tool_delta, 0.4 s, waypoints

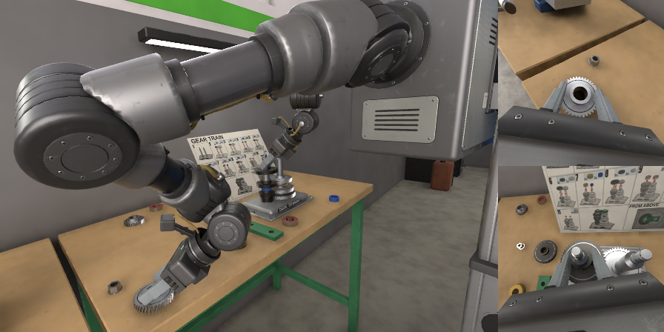R 50 192 871, -61 70 36, 50 0 86, 38. L -210 330 432, -79 61 5, 6 0 100, 51. Base. Camera 358, -1 22 98, 100 6 0

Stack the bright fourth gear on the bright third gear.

R479500520500500500462 L499499501500500500500 B500500500
